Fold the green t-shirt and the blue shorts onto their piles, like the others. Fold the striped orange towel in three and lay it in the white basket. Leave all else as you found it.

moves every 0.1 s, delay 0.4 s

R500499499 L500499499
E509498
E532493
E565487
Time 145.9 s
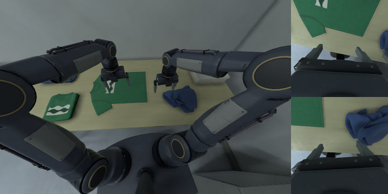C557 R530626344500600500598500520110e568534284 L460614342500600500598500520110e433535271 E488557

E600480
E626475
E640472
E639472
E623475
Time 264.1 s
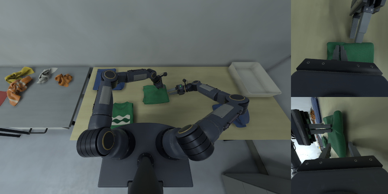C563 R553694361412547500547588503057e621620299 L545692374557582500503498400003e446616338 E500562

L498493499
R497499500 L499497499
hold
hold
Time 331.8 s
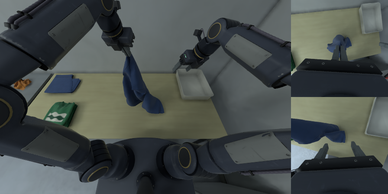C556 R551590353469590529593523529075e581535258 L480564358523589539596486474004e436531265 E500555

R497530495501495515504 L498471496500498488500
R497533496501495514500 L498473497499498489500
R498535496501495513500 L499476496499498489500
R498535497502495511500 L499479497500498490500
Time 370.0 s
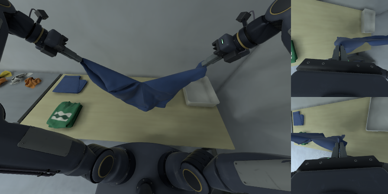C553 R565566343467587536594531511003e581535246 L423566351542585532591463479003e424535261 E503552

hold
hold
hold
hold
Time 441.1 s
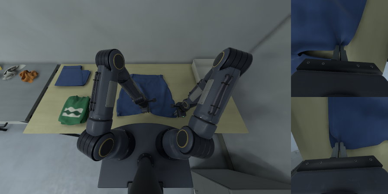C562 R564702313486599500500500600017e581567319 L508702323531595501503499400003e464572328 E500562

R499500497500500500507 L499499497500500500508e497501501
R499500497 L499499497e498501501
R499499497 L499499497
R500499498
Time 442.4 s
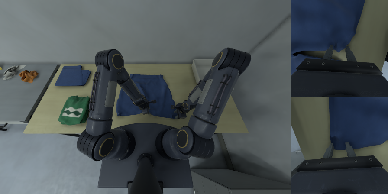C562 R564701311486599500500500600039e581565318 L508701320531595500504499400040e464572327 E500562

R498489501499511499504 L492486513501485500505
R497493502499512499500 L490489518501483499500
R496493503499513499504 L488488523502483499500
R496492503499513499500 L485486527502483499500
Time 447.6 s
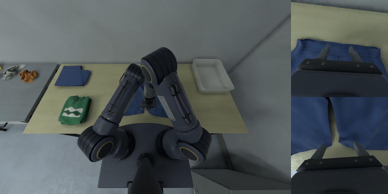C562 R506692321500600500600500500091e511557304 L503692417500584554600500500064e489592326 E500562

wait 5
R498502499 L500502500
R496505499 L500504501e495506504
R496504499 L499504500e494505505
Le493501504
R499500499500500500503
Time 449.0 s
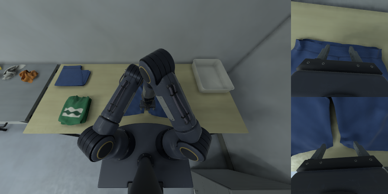C562 R505693321500600500600500500091e509558305 L503693418500584555600500500064e487593327 E500562

R498516499 L500514502e495516505
R499512499 L500510501e495512504
R500507499 L500505500
R500503499
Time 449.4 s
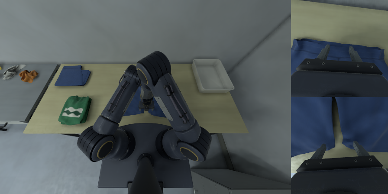C562 R502698322500600500600500500091e506564307 L503697419500584555600500500064e486599329 E500562

hold
hold
hold
hold
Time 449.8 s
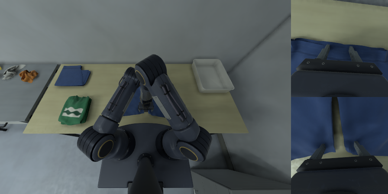C562 R502703321500600500600500500095e505567309 L503701420500584555600500500064e485601330 E500562

R500500499500500500490 L500500499500500500493
hold
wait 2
R500500500
hold
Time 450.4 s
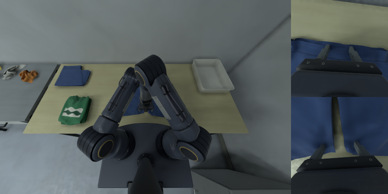C562 R502703321500600500600500500094e505567309 L503701420500584555600500500060e485601330 E500562

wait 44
R500500500500500500490 L500501499500500500493
hold
L500501499500500500493
hold
R500500499501500500497
L500501498500500500497
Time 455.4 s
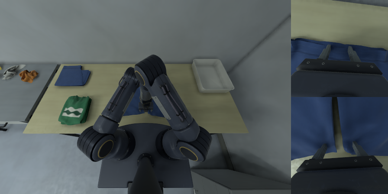C562 R502703322500600499600500500084e505567309 L503701420500584555600500500057e485601330 E500562

hold
hold
L500501499499500500496
hold
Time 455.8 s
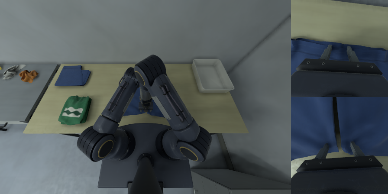C562 R501703322501600500600499500072e504567308 L503701420500584555600500500050e485601330 E500562

L499501498500500500503
R500500499500500501490 L500500498500500500496
L500501499
hold
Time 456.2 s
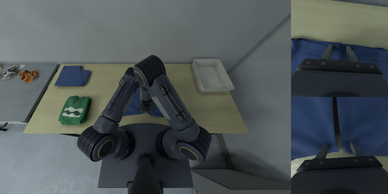C562 R501703322501600500600499500072e504567308 L503701420500584554600500500046e485602330 E500562

R500501499
hold
R500500500500500500500
R500500500500500500490 L500501498500500500493
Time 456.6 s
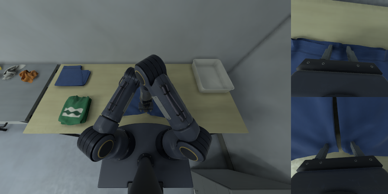C562 R501703322500600500600500500072e505567309 L503701420500584555600500500046e485602330 E500562

hold
hold
hold
hold
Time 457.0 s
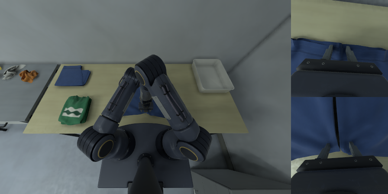C562 R502703322500600500600500500056e505567309 L503701420500584555600500500036e485601330 E500562

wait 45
R500501499500500500490 L499501499500500500492
hold
hold
hold
R500501500500500500497
L500501498
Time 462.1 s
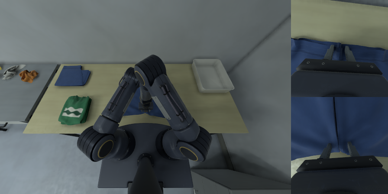C562 R502703322500600500600500500048e505567309 L503701420500584555600500500036e485601330 E500562

hold
hold
R500500499501500501490 L500501499499500500493
hold
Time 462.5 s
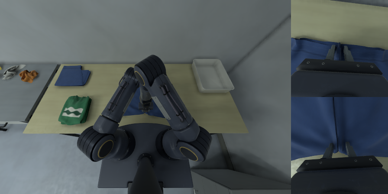C562 R502703322501600499600499500040e504567309 L503701420500584555600500500028e485601330 E500562

R500501499
hold
R500501499500500500490 L500501498500500500493
hold
hold
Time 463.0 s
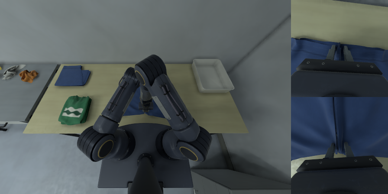C562 R502703322500600500600500500031e505567309 L503701420500584554600500500021e485602330 E500562

R500501500500500500490 L499501499500500500494
hold
R500501499500500500497
R500501499500500500494 L500502498500500500495
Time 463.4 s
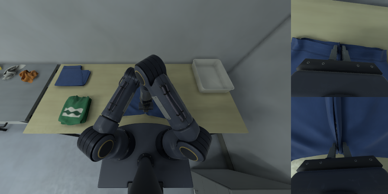C562 R502703322500600500600500500021e505567309 L503701420500584555600500500015e485601330 E500562

R500501499500500500495 L500502498500500501495
hold
L500502498499500500500
hold
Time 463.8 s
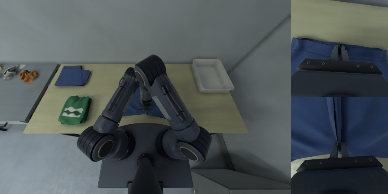C562 R501703322500600500600500500005e505567309 L503701420501584555600499500008e485601330 E500562

R501501499500500500490
hold
hold
hold
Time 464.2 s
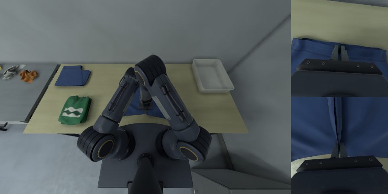C562 R501703322500600500600500500005e505567309 L503701420500584555600500500008e485601330 E500562

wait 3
R502495499 L501496498500500499500
R504488499 L503489498500500498500
R507479499 L507479498500500497500
R510473499 L510472498500500497500
R511470499 L511469499500500497500
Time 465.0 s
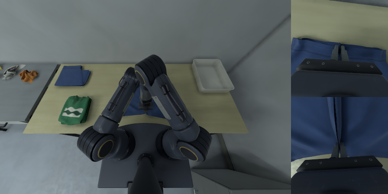C562 R502702322500600500600500500004e505566309 L503701420501584555600499500008e485601330 E500562

R513470499e512476484 L512470499500500496500
R514471499 L514471499500500496500
R515472499 L514473498500500496500
R516473499 L515474498500500497500
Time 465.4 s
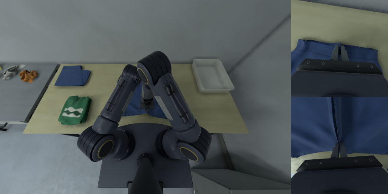C562 R505693322500600500600500500004e510557304 L506692419504583555600495500008e484593329 E500562

R516473499 L515473499500500497500
R516473499 L516473499500500497500
R516473499 L516473499500500497500
R517473499 L516474498500500497500
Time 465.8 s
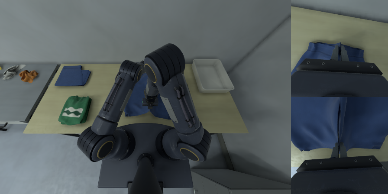C562 R511682321500600500600500500004e516547297 L511681419509583555599490500008e483585327 E500562

R517473499 L516473499500500497500
R517473499 L516473499500500497500
R516474499 L516474499500501496500
R516473499 L516474498500501496500
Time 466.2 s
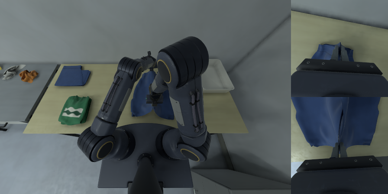C562 R517671321500600500600500500004e524539289 L518670419512583555599486500008e484580325 E500562

R516473499 L516474499500500496500
R517472499 L517473499500500496500
R517473498 L517475498500500496500
R517473499 L517475498501500496500
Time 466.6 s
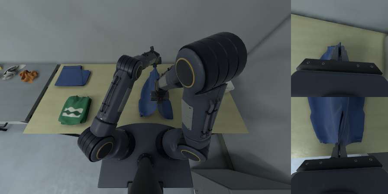C562 R524659321500600500600500500004e533533280 L525660418517582554598481499007e483576323 E500562

R517474499 L517475498500500496500
R517473499 L517474499500500496500
R517474499 L517475499500500496500
R517474499e525499481 L517475499501500496500
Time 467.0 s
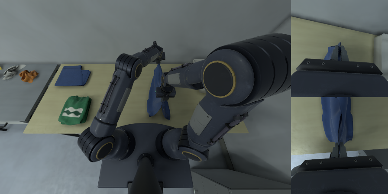C562 R532648321500600500600500500004e543529271 L532649418521581554597475500007e484574321 E500562

R516475499e525500483 L516476499500500496500
R513478498e523501486 L514480498500500497500
R510484499e517501491 L510485498500500498490
R505492499e508501496 L504493499
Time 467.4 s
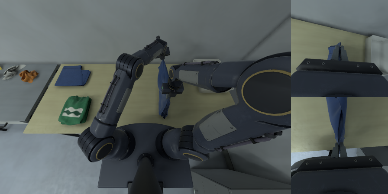C562 R539637321500600500600500500004e555527262 L539639418526580554595470500005e485573320 E500562

Re502500499
L499499499
hold
hold
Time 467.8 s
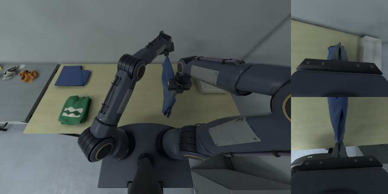C562 R545629321500600500600500500004e562528258 L545632418528579554594466500005e487574320 E500562

hold
hold
hold
R498498498
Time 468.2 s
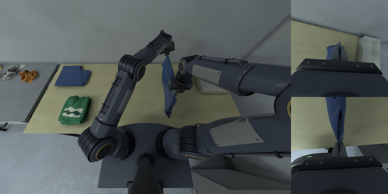C562 R545629321500600500600500500004e563527258 L545632418528579554594466500005e487574320 E500562

L498498499
hold
hold
hold
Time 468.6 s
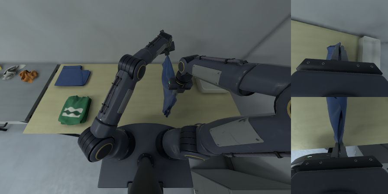C562 R545629321500600500600500500004e563528258 L545632418528579554594466500005e487574320 E500562

hold
hold
hold
hold
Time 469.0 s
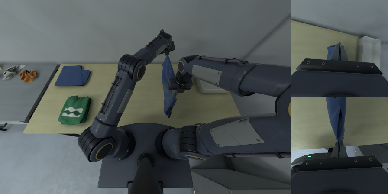C562 R544629321500600500600500500004e563528258 L545631418528579554594466500005e487574320 E500562

hold
hold
hold
hold
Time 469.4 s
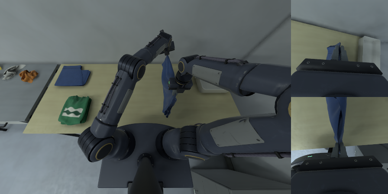C562 R544629321500600500600500500004e563528258 L545631418528579554594466500005e487574320 E500562

hold
hold
hold
hold
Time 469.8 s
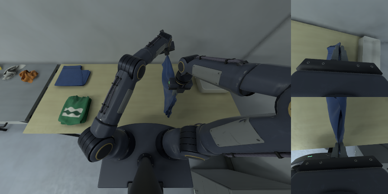C562 R544629321500600500600500500004e563528258 L545631418528579554594466500005e487574320 E500562

hold
hold
hold
hold
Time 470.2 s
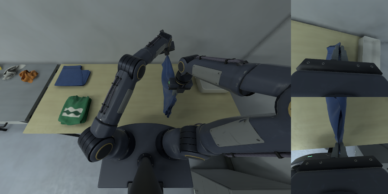C562 R544629321500600500600500500004e563528258 L545631418528579554594466500005e487574320 E500562

hold
hold
hold
hold
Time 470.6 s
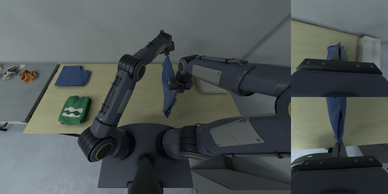C562 R544629321500600500600500500004e563528258 L545631418528579554594466500005e487574320 E500562

hold
hold
hold
hold
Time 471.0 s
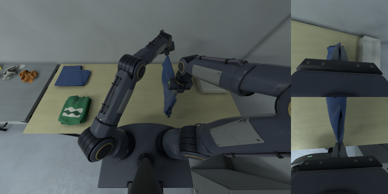C562 R544629321500600500600500500004e563528258 L545631418528579554594466500005e487574320 E500562

hold
hold
R497505498 L498505499
R495511498500500499500 L495511499
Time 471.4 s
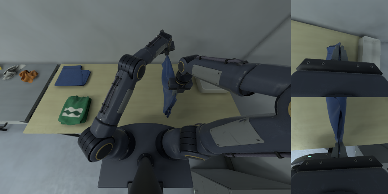C562 R544629321500600500600500500004e563528258 L545631418528579554594466500005e487574320 E500562

R490518499 L490518499
R485522499501500498500 L485521499
R482523499501500498500 L481523498500500499500
R480521498500500498500 L479522498
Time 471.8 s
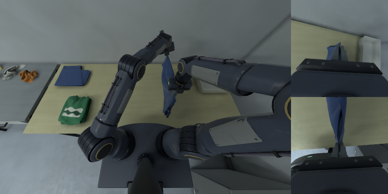C562 R544631321501600500600499500004e560527259 L544634418528579554594466500005e486574320 E500562

R478519499500499498500 L478520499500500499500
R477517499500499498500 L477518499500500499500
R475516499500500497500 L475516499500500498500
R474515499 L474515499
